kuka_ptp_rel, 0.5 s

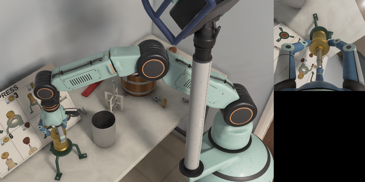R joints -69 48 59 -8 71 -54, 228 601 199, 0 0 -100, -57 82 0, 52, tips 0 -34 146, 29 18 146, -29 18 146. Torso joints 279. Base. Camera -568 685 1205, 62 -32 -72, -44 -90 2

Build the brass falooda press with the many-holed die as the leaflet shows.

PTP_REL {A1 0.01, A2 0.18, A3 -0.29, A4 0.18, A5 0.18, A6 64.06}
GRIP(37.9)
